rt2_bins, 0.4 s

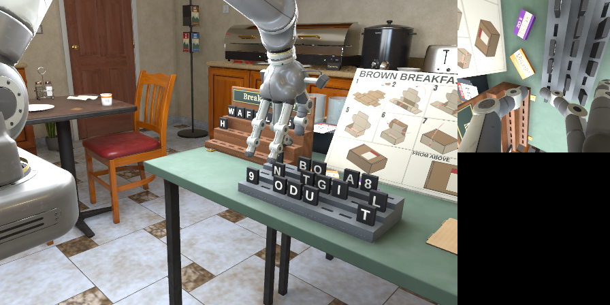R 672 -127 131, 33 -2 -94, -94 6 -33, 22, tips 0 -24 176, 30 122 160, 0 22 179, -30 124 157. Base. Camera -73 -571 340, 72 63 -29, 66 -75 1

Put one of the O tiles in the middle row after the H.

0 109 72 120 127 130 128 216 128 128 128 128 128 128 128 128 128 128 128 128 128 128 128
